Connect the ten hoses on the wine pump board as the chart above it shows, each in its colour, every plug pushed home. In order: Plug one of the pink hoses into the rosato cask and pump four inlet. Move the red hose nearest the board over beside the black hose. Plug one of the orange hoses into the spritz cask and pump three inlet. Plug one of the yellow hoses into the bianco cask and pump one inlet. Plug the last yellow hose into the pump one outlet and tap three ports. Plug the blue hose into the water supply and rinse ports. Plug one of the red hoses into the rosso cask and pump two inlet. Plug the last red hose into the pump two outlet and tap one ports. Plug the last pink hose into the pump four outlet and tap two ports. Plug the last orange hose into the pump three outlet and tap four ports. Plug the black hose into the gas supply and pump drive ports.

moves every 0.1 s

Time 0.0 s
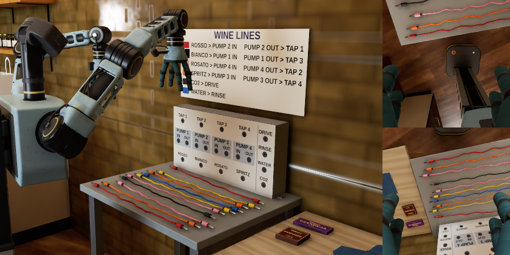C512 R486545629500600500447500585112t519434631i519566631m481566631r481434631e450520568 L415559668500600500553500415112t519566631i519434631m481434631r481566631e342521683

R499500498 L499499498
R499497498e501499502 L499497498
R499491498e501493502 L499490498e501491500
R499482498e501484502 L500481498e501482500
R499473498e500479504 L500472498e502475499
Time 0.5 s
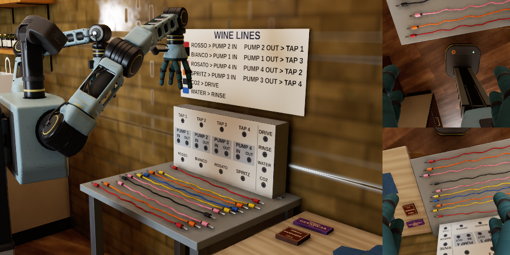C512 R486543629500600500447500585112t519434631i519566631m481566631r481434631e450518568 L415556668500600500553500415112t519566631i519434631m481434631r481566631e342519683

R499467498e500477506 L500467498e502471499
R500466498e500476507 L499467498e502470499
R500469498e500474504 L499468499e501470499
R500471498e500473502 L499471499e501471500
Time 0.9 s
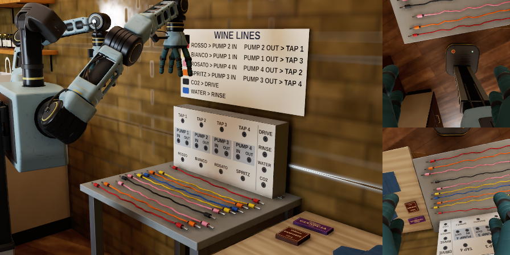C512 R486533629500600500447500585112t519434631i519566631m481566631r481434631e450510570 L415547668500600500553500415112t519566631i519434631m481434631r481566631e342509683

R499474498e501472499 L500474499e501472500
R499480498e502472495 L500480498e501475502
Re502481496
hold
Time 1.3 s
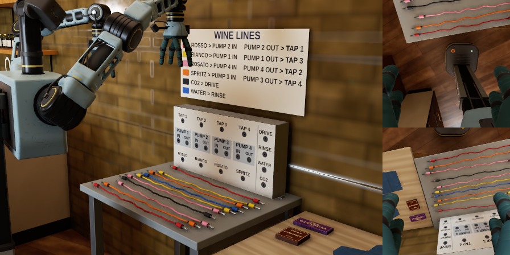C512 R486525629500600500447500585112t519434631i519566631m481566631r481434631e450500568 L415539668500600500553500415112t519566631i519434631m481434631r481566631e342501683

hold
hold
R499499498
L500499497499499499500
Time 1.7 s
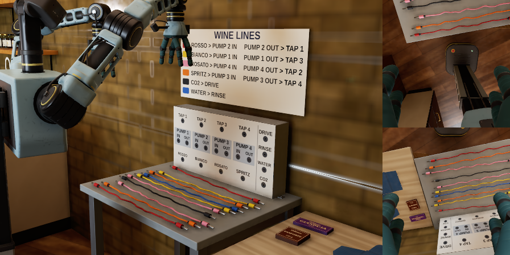C512 R486525630500600500447500585112t519434631i519566631m481566631r481434631e450500568 L415538669500600500553500415112t519566631i519434631m481434631r481566631e342500683

L502500493495497496500
L506501488489494492500e493506503
L510501482482490488500e488509505
R499500498 L515498477475485485500e484512506
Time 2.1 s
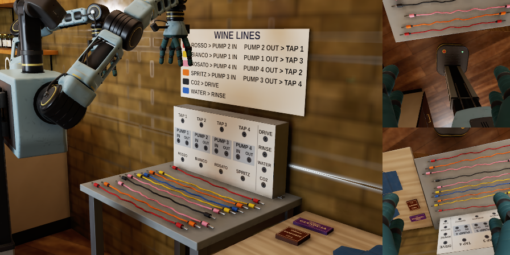C512 R486525629500600500447500585112t519434631i519566631m481566631r481434631e450500568 L417539665507599490557488419112t519566631i519434631m481434631r481566631e340502684

L520493473467480482500e481516509
L524484470459475480500e478521511
L529472470451471479500e475527513
L531458474442467479500e474533514
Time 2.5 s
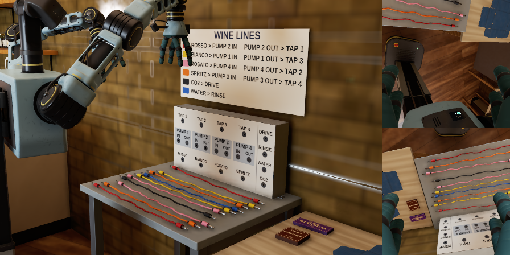C512 R486525629500600500447500585112t519434631i519566631m481566631r481434631e450500568 L424536657530587462567452443112t519566631i519434631m481434631r481566631e333508687

L533444484433463481500e474538515
L532432500424461484500e474543515
L529427522415460489500e477550516
L525432545407461495500e480554515
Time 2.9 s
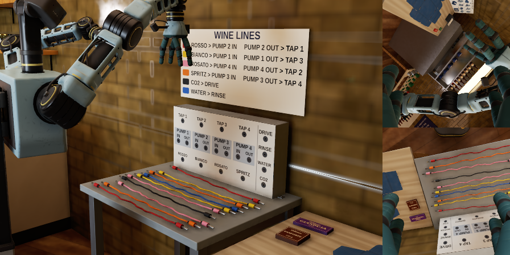C512 R486525629500600500447500585112t519434631i519566631m481566631r481434631e450500568 L437514653571526434559426534112t519566631i519434631m481434631r481566631e325520691

L521448567400463501500e486560515
L518474582395467508500e493563514
L517507585392472515500
L515535571384483522500
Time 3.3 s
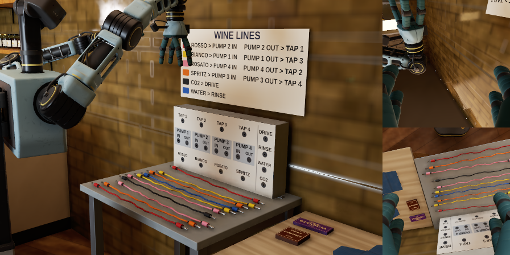C512 R486525630500600500447500585112t519434631i519566631m481566631r481434631e450500568 L444500679592472473532514594112t519566631i519434631m481434631r481566631e321539696

L509549540377497526500e515568510
L503554501373510528500e524565507
L498558463376518532500e530562505
L497579443398515541500e531550502
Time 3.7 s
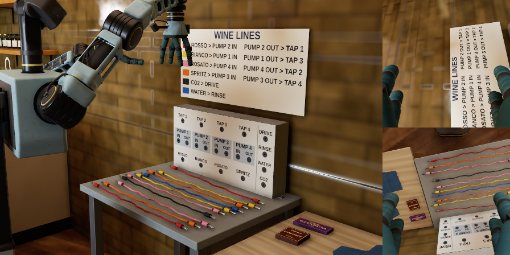C512 R486525630500600500447500585112t519434631i519566631m481566631r481434631e450500568 L447516687599489503511599496112t519566631i519434631m481434631r481566631e327560698

L496614449439507554500e526535500
L489644467481504564500e517522499
L474654483509507567500e512514499
L456644490519512565500e508509500
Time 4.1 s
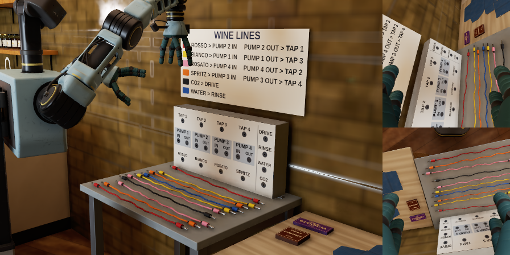C512 R486525629500600500447500585112t519434631i519566631m481566631r481434631e450499568 L444559674586549491453574452112t519566631i519434631m481434631r481566631e333571698

L441623492520515560500e507506500
L434600493518517555500e508507500
L433577495515518549500e510509499
L438557496512518542500e509509499
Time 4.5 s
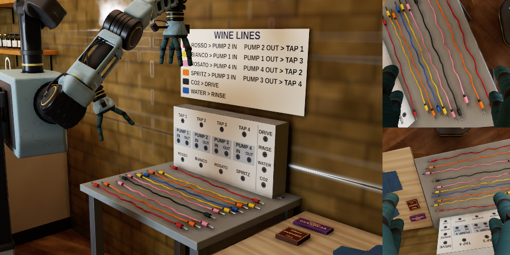C512 R486525629500600500447500585112t519434631i519566631m481566631r481434631e450500568 L424597671539592494410537476112t519566631i519434631m481434631r481566631e334573698

L446541498510516535500e508508499
L457528499507513527500e507507499
L469517499505509520500e505506500
L481509499503506512500
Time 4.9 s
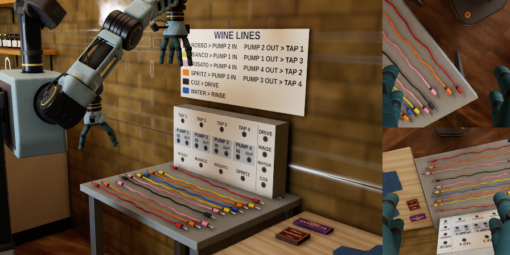C512 R486525629500600500447500585112t519434631i519566631m481566631r481434631e450500568 L407609671505600498400505494112t519566631i519434631m481434631r481566631e335574697

hold
hold
hold
hold
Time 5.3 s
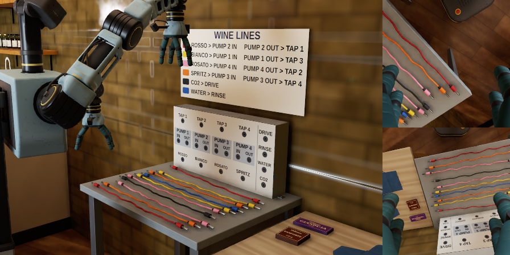C512 R486525629500600500447500585112t519434631i519566631m481566631r481434631e450500568 L405610671500600500400500497112t519566631i519434631m481434631r481566631e336575697

hold
hold
hold
L499499498
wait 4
R499503501502498501500
R498510506504495504500
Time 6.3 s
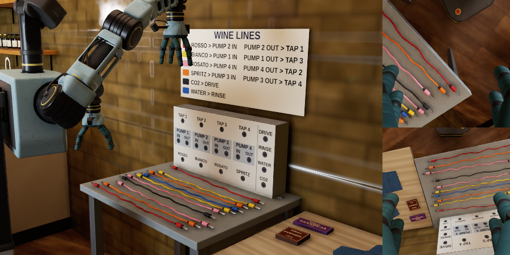C512 R486525630500600500447500585112t519434631i519566631m481566631r481434631e450500568 L405610671500600500400500497112t519566631i519434631m481434631r481566631e336575697

R496518514507490507500
R492527523511486511500
R487533532517482514500
R480538539523479518500
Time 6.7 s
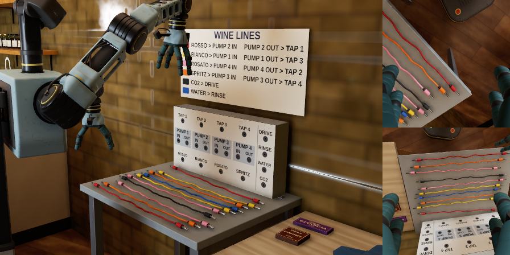C512 R484533637489599510436485576112t519434631i519566631m481566631r481434631e454503568 L405610671500600500400500497112t519566631i519434631m481434631r481566631e336575697

R473537545529477521500
R465531549536476524500 L500499498
R459520551543478526500e538538486
R457505550549483528500e541545481
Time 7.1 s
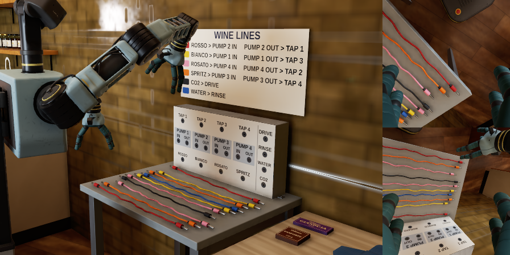C512 R473544654459584536428446544112t519434631i519566631m481566631r481434631e464511565 L405610671500600500400500497112t519566631i519434631m481434631r481566631e336575697

R459489545553491532500
R466478535550500538500
R476476522541508547500
R490482510529514555500
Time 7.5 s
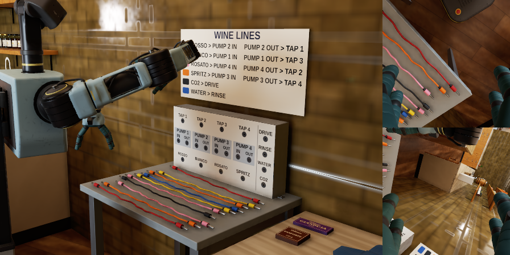C512 R459539668432533566457410500112t519434631i519566631m481566631r481434631e477528558 L405610671500600500400500497112t519566631i519434631m481434631r481566631e336575697

R506490501519517562500
R523499494511519566500
R539511487504520568500
R550526480498521568500
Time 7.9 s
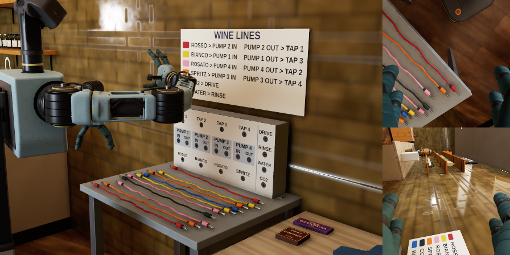C512 R464535669446475580525404487112t519434631i519566631m481566631r481434631e483553549 L405610671500600500400500497112t519566631i519434631m481434631r481566631e336575697

R555543473492520567500
R552560466486519565500
R544575460481516563500
R529587454477511560500
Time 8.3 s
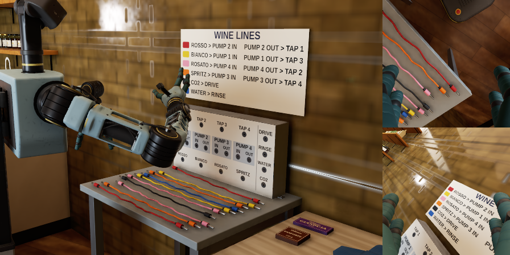C512 R483552660491463592581443485112t519434631i519566631m481566631r481434631e478578533 L405610671500600500400500497112t519566631i519434631m481434631r481566631e336575697

R510593449475506557500
R489593445473501553500e458535440
R466589443468495545500e458524441
R450578445462488527500e466511449
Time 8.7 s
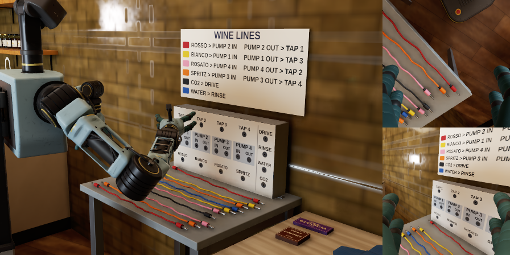C512 R484583643509494599599497490112t519434631i519566631m481566631r481434631e464592513 L405610671500600500400500497112t519566631i519434631m481434631r481566631e336575697

R446563450457481503500e480499463
R456548453456475482500e493492478
R469539451457472471500e500490488
R480533446459471468500e503490492
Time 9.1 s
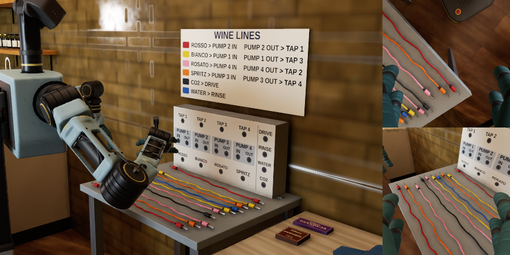C512 R469602627490541591598490515112t519434631i519566631m481566631r481434631e459591503 L405610671500600500400500497112t519566631i519434631m481434631r481566631e336575697

R488529439460471470500e504490494
R494523435461472472500e505491495
R498516432463473475500e505491497
R502510432465474479500e505492498
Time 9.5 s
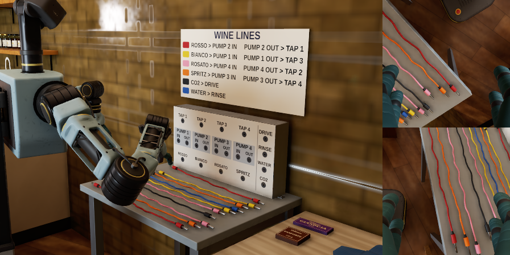C512 R466612606486578561581474552112t519434631i519566631m481566631r481434631e460587500 L405610671500600500400500497112t519566631i519434631m481434631r481566631e336575697

R504505434467477482500e504493498
R505501438469479485500e504494499
R505497442471482487500e504495500
R506494448474485490500e504496500
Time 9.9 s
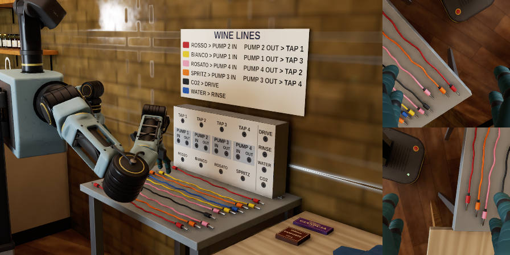C512 R467613587491595531563481575112t519434631i519566631m481566631r481434631e461584498 L405610671500600500400500497112t519566631i519434631m481434631r481566631e336575697

R505492455478487492500e503497501
R504492463482490494500e502498501
R503493471485492495500e502499501
R502494479489495497500e503499502
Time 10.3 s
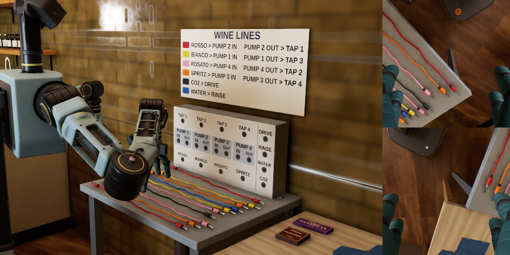C512 R469611571498600506549496587112t519434631i519566631m481566631r481434631e461583497 L405610671500600500400500497112t519566631i519434631m481434631r481566631e336575697

R501496487493497498500e502500502
R500498493
hold
hold
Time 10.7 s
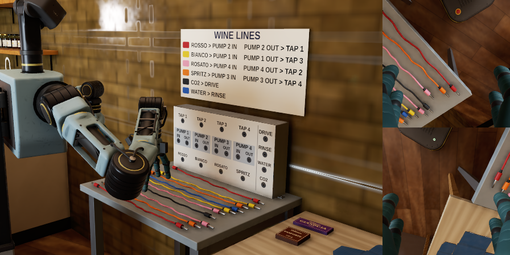C512 R470610568500600500547500588112t519434631i519566631m481566631r481434631e461583497 L405610671500600500400500497112t519566631i519434631m481434631r481566631e336575697

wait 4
R498499499
hold
hold
R499500499
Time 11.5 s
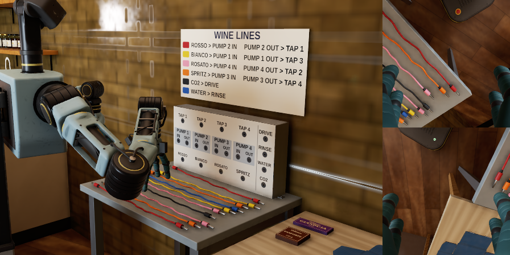C512 R470610568500600500547500588112t519434631i519566631m481566631r481434631e461583497 L405610671500600500400500497112t519566631i519434631m481434631r481566631e336575697

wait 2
B502501502
B511503511
B524506524
B537510536
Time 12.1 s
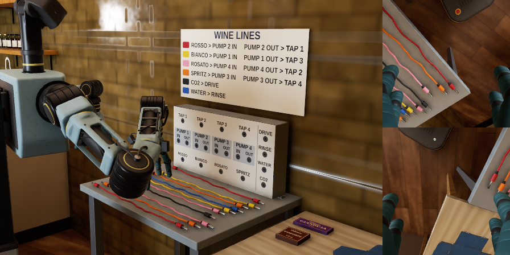C512 R472610573500600501544500590112t519434631i519566631m481566631r481434631e467583504 L404609674501600500400501494112t519566631i519434631m481434631r481566631e336575699

B544512543
B547513545
B543512542
B534509533
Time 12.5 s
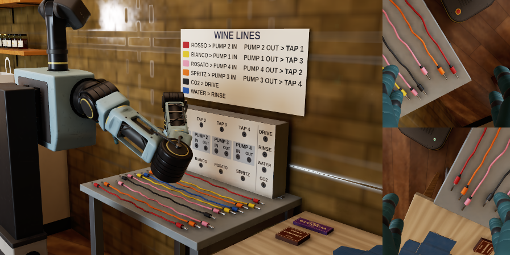C512 R485611599499600500534501594112t519434631i519566631m481566631r481434631e488583531 L407610692500600500402500483112t519566631i519434631m481434631r481566631e333575709

B520505520
B509502507
B508501501
B517500499
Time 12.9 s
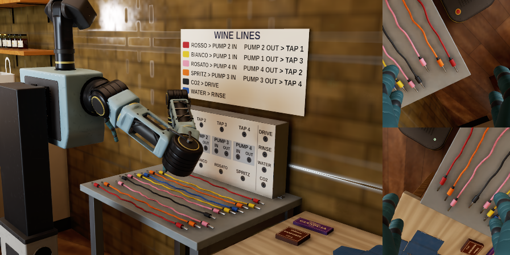C512 R488610610500600500529500596112t519434631i519566631m481566631r481434631e494583539 L405610699501600500403501478112t519566631i519434631m481434631r481566631e332574712

B528500499
B538499500
B547500500
B553500500
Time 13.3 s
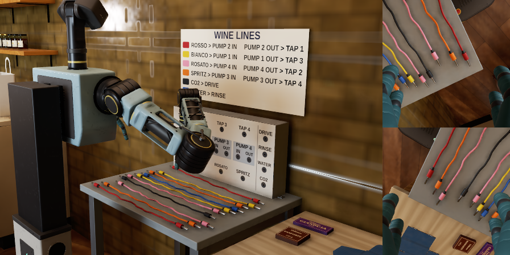C512 R499610620500600500529500596112t519434631i519566631m481566631r481434631e504583550 L417610709500600500402500478112t519566631i519434631m481434631r481566631e344575722

B556500500
B557500500
B556500500
B553500500
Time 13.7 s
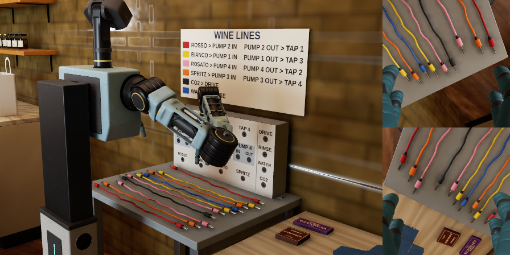C512 R514610634500600500530500596112t519434631i519566631m481566631r481434631e521583565 L432610723500600500402500478112t519566631i519434631m481434631r481566631e361575738

B549500500
B543500500
B534500500
B524500500
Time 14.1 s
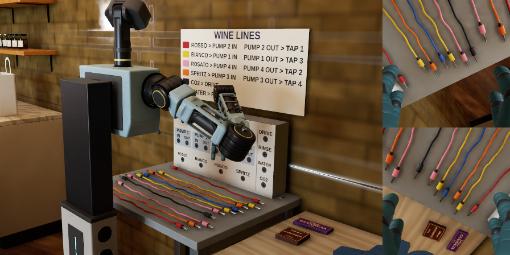C512 R530610649499600500530501596112t519434631i519566631m481566631r481434631e535583577 L448610738500600500402500478112t519566631i519434631m481434631r481566631e374575750

B514500500
hold
hold
hold
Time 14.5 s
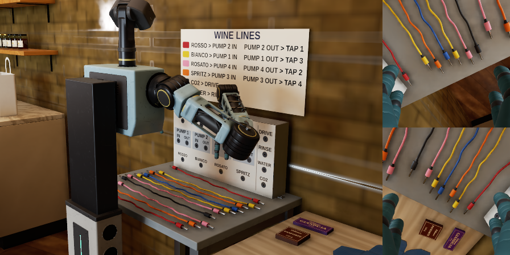C512 R532610651500600500530500596112t519434631i519566631m481566631r481434631e537583580 L450610740500600500402500478112t519566631i519434631m481434631r481566631e376575753

hold
hold
R502513497500505500500t500505500i500495500m500495500r500505500e500490489 L495513504500496500500t500496500i500505500m500505500r500495500e488489499
R501527492500510500500t500512500i500488500m500488500r500512500e500478478 L487527507500491500500t500488500i500512500m500512500r500488500
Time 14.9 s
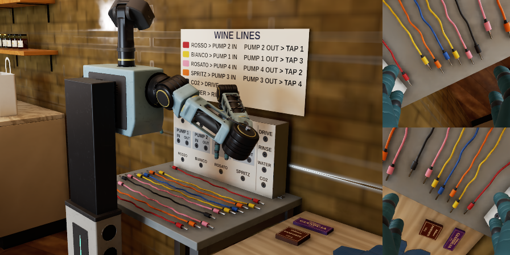C512 R533611651500600500530500595112t519435631i519565631m481565631r481435631e537582579 L450611740500600500403500477112t519565631i519435631m481435631r481565631e376574753

R499541484500516500500t500512500i500488500m500488500r500512500e497470469 L477542510500486500500t500488500i500512500m500512500r500488500
R498548480500520500500t500511500i500489500m500489500r500511500e493473468 L471549510500483500500t500489500i500511500m500511500r500489500
R495552475501521500500t500511500i500489500m500489500r500511500e489475470 L465552508501481500500t500489500i500511500m500511500r500489500
R492552473500521499500t500511500i500489500m500489500r500511500e489478473 L462552505501481500500t500489500i500511500m500511500r500489500
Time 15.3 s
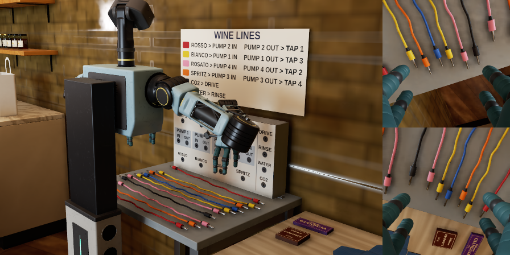C512 R532626646499600499549501587085t519450631i519551631m481551631r481449631e535574569 L441626743500600500408500460086t519550631i519449631m481449631r481551631e366564750

R490551471500520499500t500511500i500489500m500489500r500511500e490478477 L461550503500482500500t500489500i500511500m500511500r500489500
R489548471500519500500t500511500i500489500m500489500r500511500e492481483 L462548502500483500500t500489500i500511500m500511500r500489500
R491544475501517500500t500511500i500489500m500489500r500511500 L466544502500485500500t500489500i500511500m500511500r500489500
R493537480501514500500t500512500i500489500m500489500r500511500 L473537502500488500500t500489500i500511500m500511500r500489500
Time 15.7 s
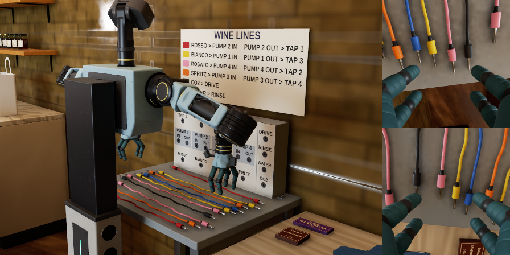C512 R529643637500600500567501574058t519464631i519538632m481538632r481461632e532568563 L429643744500600500418499442059t519536631i519461631m481461631r481538632e362552749

R496525488500509500500t500512500i500489500m500489500r500512500 L483524502500492500500t500488500i500512500m500512500r500488500
Rt500513500i500488500m500488500r500512500 L491512501t500488500i500512500m500512500r500488500
Rt500513499i500487499m500487499r500513499 Lt500487500i500513500m500513500r500487500
Rt500506499i500487499m500487499r500513499 Lt500494499i500513499m500513499r500487499
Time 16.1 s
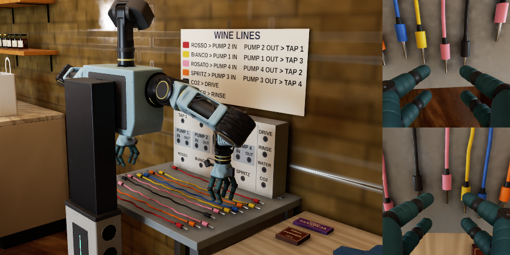C512 R529649634500600499573501568030t519479631i519525632m481525632r481475632e531568562 L425649745500600500422499437031t519522632i519475632m481475632r481525632e362551749

Rt500505500i500494500m500494500r500506500 Lt500494499i500506499m500506499r500493499
Ri500495500m500495500r500505500 Lt500497500i500506500m500506500r500494500
Rt500503500i500496499m500496499r500504499 Lt500493498i500508497m500508497r500491497
Rt500510496i500484494m500484494r500516494 Lt500499500i500501500m500501500r500499500
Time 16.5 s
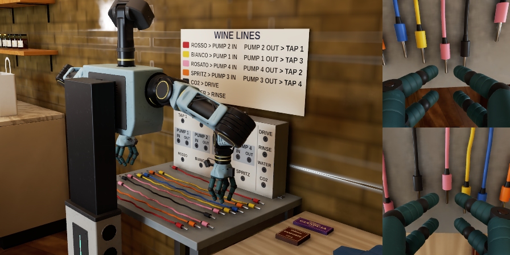C512 R529649634500600499573501568017t519484631i519517631m481517631r481483631e531568562 L425649745499600500422499437016t519515631i519484631m481484631r481516631e362551749

R497501502t500504498i500494498m500494498r500505498 L502501496t500493497i500511496m500511496r500489496
R492505507t500498501i500501501m500501501r500498501 L508505491500498499500t500502501i500499501m500499501r500502501
R487509513501500499500 L513509484501497499500
R483512518 L518512479501495500500
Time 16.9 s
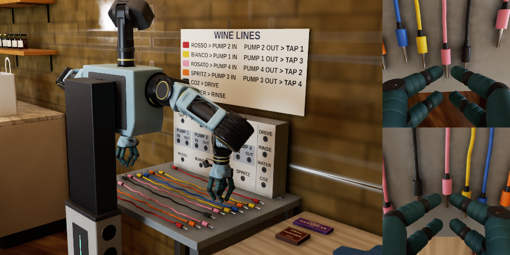C512 R527650636500600500573500568011t519486631i519513630m481513630r481486630e530573563 L427650743500600500423500436011t519514630i519487630m481487630r481513630e362556749

R481513520r500498501 L520513476501495500500i500497501
R481514520 L520513477
R482515518 L518514479500498499500
R485516515 L516516482
